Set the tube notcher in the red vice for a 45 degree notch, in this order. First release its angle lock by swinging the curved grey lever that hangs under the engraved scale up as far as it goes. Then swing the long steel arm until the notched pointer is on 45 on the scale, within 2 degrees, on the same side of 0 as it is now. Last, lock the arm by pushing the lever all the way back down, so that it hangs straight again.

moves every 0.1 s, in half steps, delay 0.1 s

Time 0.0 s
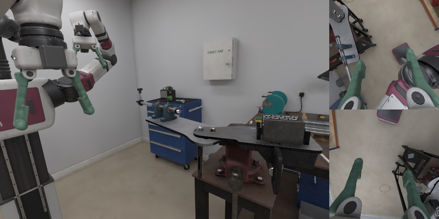C512 R450517325500600500565500576100e393481330 L426488422522591466417500444100e425474487

hold
L501500498
L505500493498502499500
L513502484496502498500
L521506474494504500500
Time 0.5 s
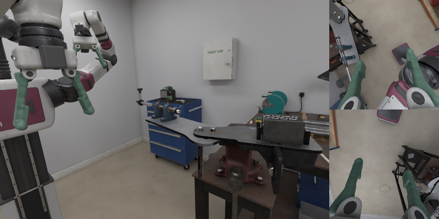C512 R450517325500600500565500576100e393481330 L427488421523591465417499445100e425474487

L530510463492506499500
L539512453491508496500
L548516446489508495500
L555520440485510494500
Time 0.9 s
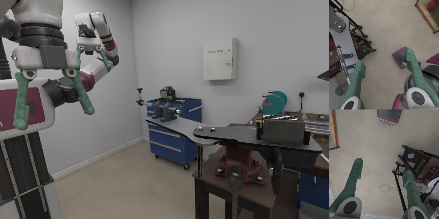C512 R450517325500600500565500576100e393481330 L435491412522588459414497449100e428474485

L561526436484510491500
L568532435484512487500
L574540435483514484500
L576548436481514483500
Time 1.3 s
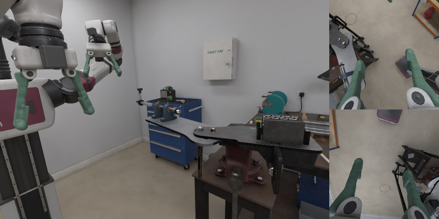C512 R450517325500600500565500576100e393481330 L449498398524582447410498457100e434475483

L576554440480514481500
L573560448479514476500
L568566456480514475500e524538499
L559570466481514473500e516534502
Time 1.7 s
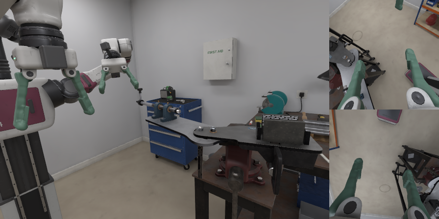C512 R450517325500600500565500576100e393481330 L465511386528569433406506467100e441483481

L551572476482514469500e514538508
L542574487481514466500e508544512
L530574500483514467500e502544516
L517572511483512467500
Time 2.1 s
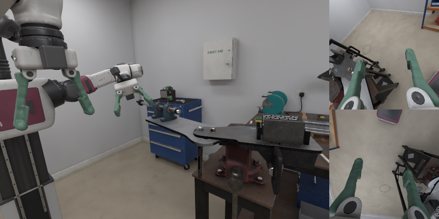C512 R450517325500600500565500576100e393480330 L476527382534552421406524476100e444492482

L505566519485510468500
L491558527487510469500
L482552534487510469500
L473544539487508469500
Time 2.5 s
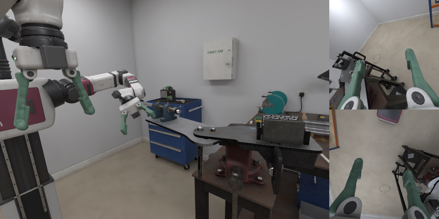C512 R450517325500600500565500576100e393481330 L476542387537533413413544480100e441500487

L467536543488506471500
L462528545489506474500
L457520541491506475500
L456514538490504477500
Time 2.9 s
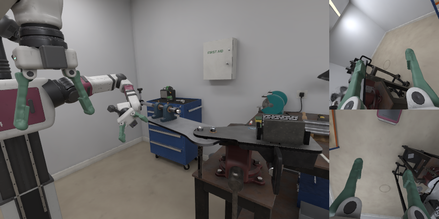C512 R450517325500600500565500576100e393481330 L469550397538517409423560479100e435506493

L460508535491504481500
L463504532492504484500
L467500528495502487500
L474498522496502490500
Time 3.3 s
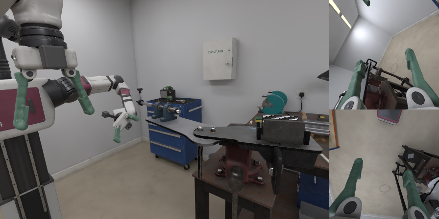C512 R450517325500600500565500576100e393481330 L460551405538505407432570476100e429508497

L481500516497502492500
L489500511498500495500
hold
L498500499
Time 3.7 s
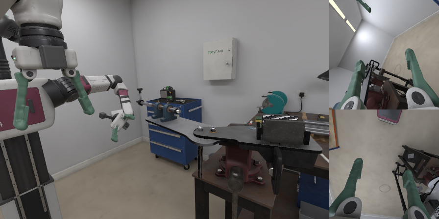C512 R450517325500600500565500576100e393481330 L456551408537501407436573475100e427507499

hold
hold
L503502499497500501500
L514514493491498507500
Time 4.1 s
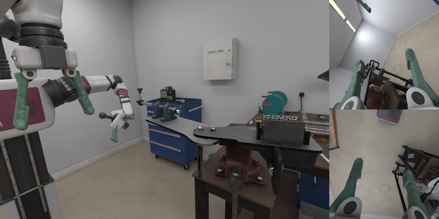C512 R450517325500600500565500576100e393481330 L456551408537501407436573475100e426507499

L528528485484494513500
L538534481478490517500
L543536481475488520500
L541536480474486522500
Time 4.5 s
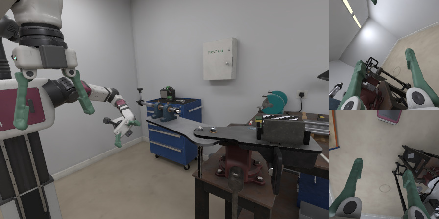C512 R450517325500600500565500576100e393481330 L463557405543491410431561461100e418527501

L538532481473486524500
L535528484473488524500
L534524486476488522500
L533522488476486522500
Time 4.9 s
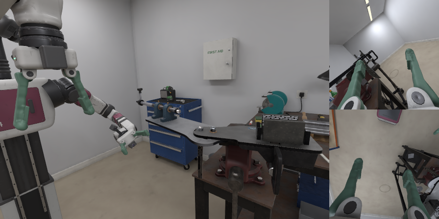C512 R450517325500600500565500576100e393481330 L471564400554481418427538443100e411550493

L534522490474486522500
L534522490472488521500
L532520490472488521500
L534518490474486522500
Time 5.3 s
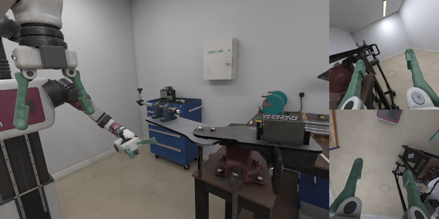C512 R450517325500600500565500576100e393481330 L479569398565474429429512430100e408563483

L534518490474486522500
L534518490474488522500
L533516492474488522500
L535516493471486523500
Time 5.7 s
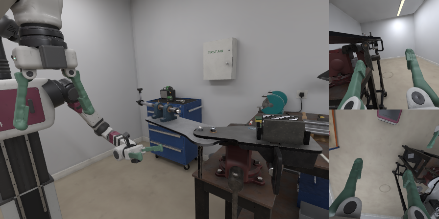C512 R450517325500600500565500576100e393481330 L487573396576472441436486424100e407571473

L536516491471486523500
L536514491474486522500
L537512494474486522500
L539512494472486521500
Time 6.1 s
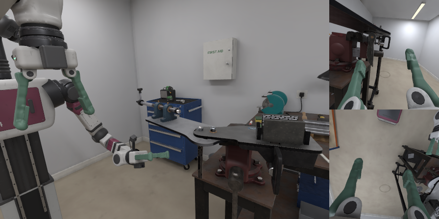C512 R450517325500600500565500576100e393481330 L495576394586475456449459424100e407576462

L540512493472486521500
L542512493472488521500
L542512491472488521500
L544510492473486524500
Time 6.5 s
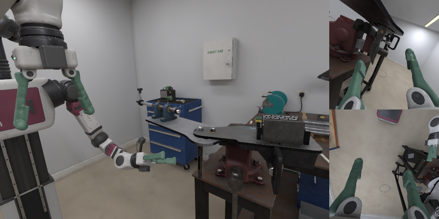C512 R450517325500600500565500576100e393481330 L504579392593481469465436432100e411579452

L549510492473486524500
L555508492472486521500
L559508492475486520500
L568506491478488517500
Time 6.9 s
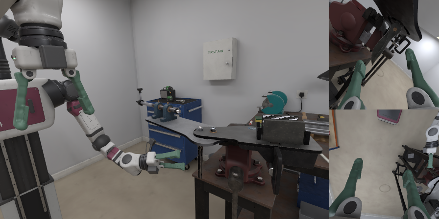C512 R450517325500600500565500576100e393481330 L516581390598492482483418445100e417579441

L573504491484492513500
L570502492493496508500
L561500495497498503500
L545498497
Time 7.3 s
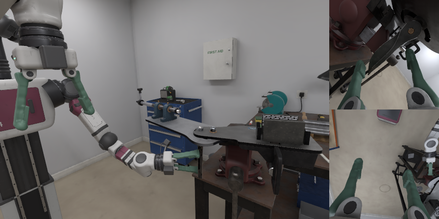C512 R450517325500600500565500576100e393481330 L532582388599499487493412453100e429574432

L532498496
L516498498
hold
L500500500
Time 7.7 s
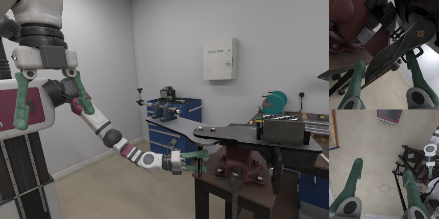C512 R450517325500600500565500576100e393481330 L537582388599499487493412453100e436570429

hold
hold
L497496501486500503500
L494494500470500505500
L489494491464500505500
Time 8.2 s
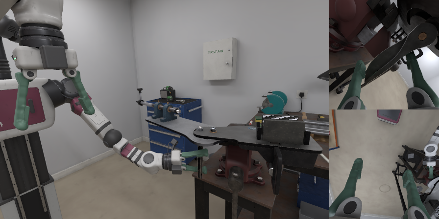C512 R450518325500600500565500576100e393481330 L537582388599499488494409460100e436570430

L483492482459500505500
L478490476448500505500
L475486472442500504500
L474482468440500504500
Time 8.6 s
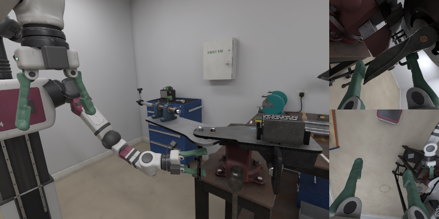C512 R451518325500600500565500576100e393481330 L536582386599501488498403475100e434571429

L473480465445500503490
L470478453460494503490
L465476443476488505460
L469474440491484505460
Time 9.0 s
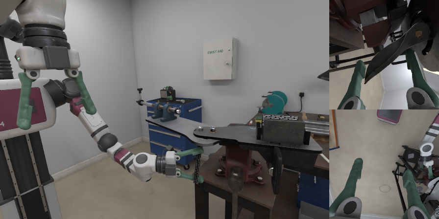C512 R450518326499600500565501576100e393482330 L531580378599502490502400501099e431572424

L475474444500482506460
L481472456505484509460
L486470466510484508465
L488470476508484507500
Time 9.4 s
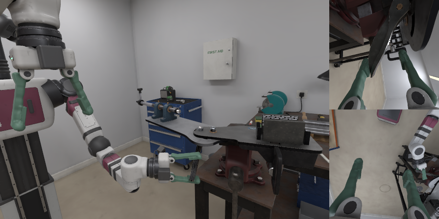C512 R450518324500600500565500576100e393481330 L525574367600508502508400498067e428570410

R498498504 L491468481505486509500
L493468486504490506500
L495468491504494502500
L497474497504498500500
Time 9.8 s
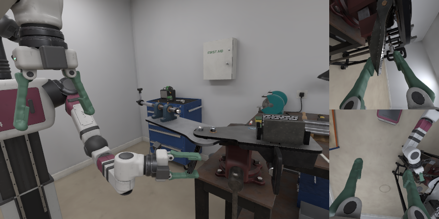C512 R450518324500600500565500576100e393480331 L524569363598513511514401495046e429566401

L498478499
hold
hold
hold
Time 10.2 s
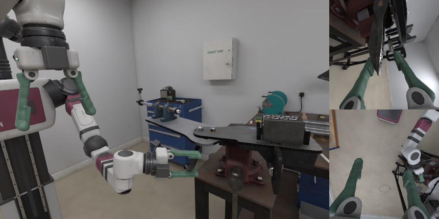C512 R451518325499600500565500576100e393480331 L524568363598515512516401494047e428565400

L476494501
L451506504502502494500
L425498515500496494500
L412486529500488496500
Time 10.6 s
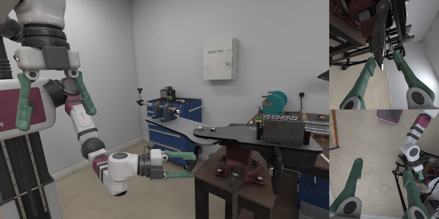C512 R451518325499600500565500576100e393481330 L518569364599512512513401494045e425568401

R496498500 L424476553499482493500
L443474576499478493500
L462474593499476491500
L475474604497476490500
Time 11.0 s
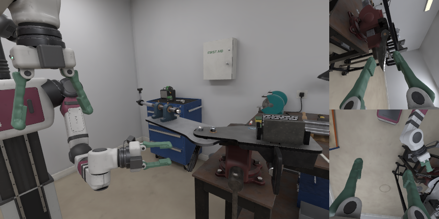C512 R449517324500600500565500576100e393481330 L502563377597508525509400497045e411575404

R501500503 L482470607497476490500
L488470603497476490500
L503476594499480493500
L519484579500484496460
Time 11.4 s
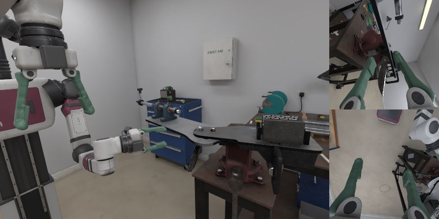C512 R450517325500600500565500576100e393481330 L499557399591502540502400500045e408579413

L534490559500490496460
L542496541499494497460
R500500500 L537500526
L526500515500498500462
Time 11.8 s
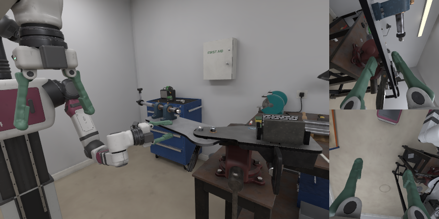C512 R450517325500600500565500576100e393481330 L506555411589500546500400500035e416579422

L512498507
L504498502
hold
hold
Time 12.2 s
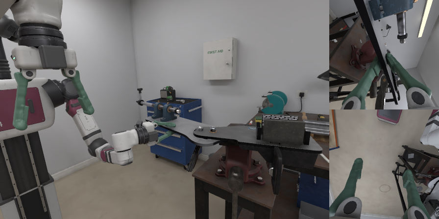C512 R450517325500600500565500576100e393481330 L509555413588500547500400500009e420578424

hold
hold
hold
L503502503500504500500
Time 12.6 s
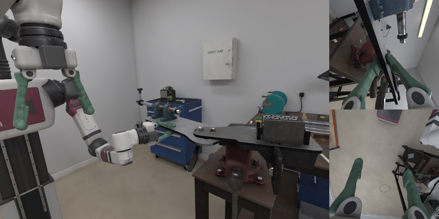C512 R450517325500600500565500576100e393481330 L509555413588500547499400500009e420578424

L506502507500508500500
L514502514499514502500
L521502522499518502500
L528502527500520500500
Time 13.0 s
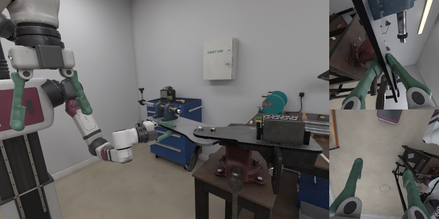C512 R449517324500600500565500576100e393481330 L510555414592500540500400500009e420578428

L532502528500520500500
L530502527500518500500
L526502521500516500500
L518502514500512500500
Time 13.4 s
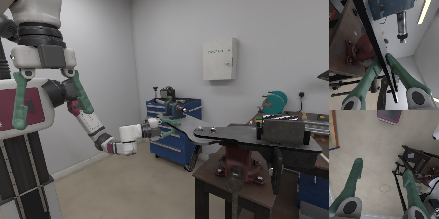C512 R450517325500600500565500576100e393481330 L516555419597500525500400500009e421578440

L510502508500508500516
L505502504
L501502503500500500500
R500500500 L501502503
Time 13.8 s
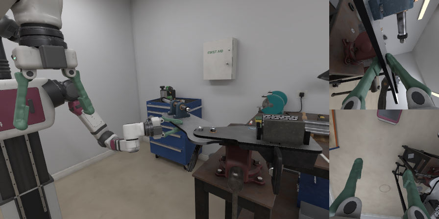C512 R450517325500600500565500576100e393481330 L518555421598500519500400500009e422577446

hold
hold
hold
hold
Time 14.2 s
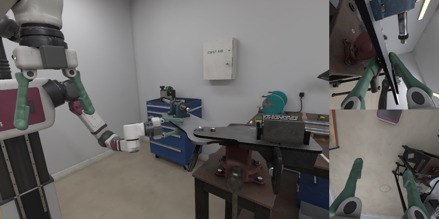C512 R450517325500600500565500576100e393481330 L518555421598500519500400500025e422576447

hold
hold
L479500494500500500533
L456502486502502501500
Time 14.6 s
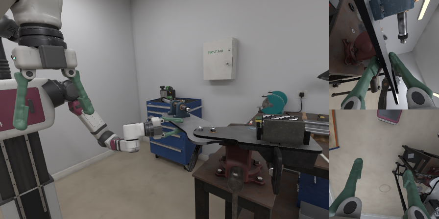C512 R450517325500600500565500576100e393481330 L518555421598500519500400500025e422576447

L445504466507502503500
L443510444511502505500
L456516422517504507500
L475520403520506508500
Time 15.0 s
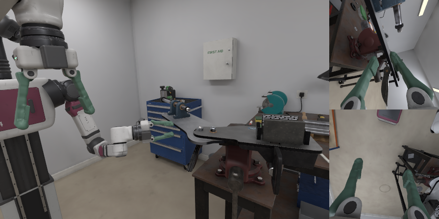C512 R450517325500600500565500576100e393481330 L506557412598502518503400494034e412581438

L490526397524506510500
L500528399526506511500
L505528398526506511500
L509526400526508511500
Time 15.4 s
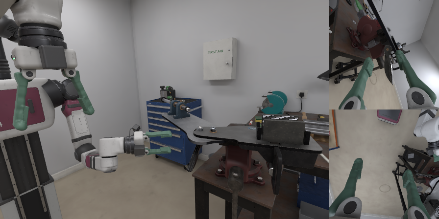C512 R450517325500600500565500576100e393481330 L504562389599506515510404475058e407581419

L517526401524508510500
R498500499 L525528407522506509500
L541526426518506509500
L555522449512506507500
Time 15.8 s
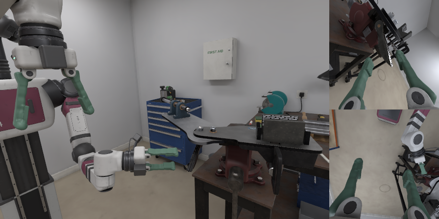C512 R450517325500600500565500576100e393481330 L508568369599511513515410458058e413575405

L560516475507504505500
L556512495503502503460
L543506505502502501460
L530502506502502501460
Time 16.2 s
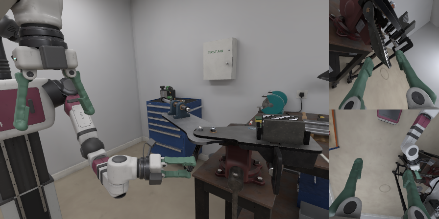C512 R450518325500600500565500576100e393481330 L520572364598512512517413453058e425568401

L516500502
hold
L500500500500498500461
hold
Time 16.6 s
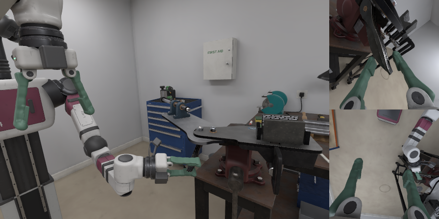C512 R450517325500600500565500576100e393481330 L523572364599513511517413453038e428567401

hold
hold
hold
L500504500514506502500
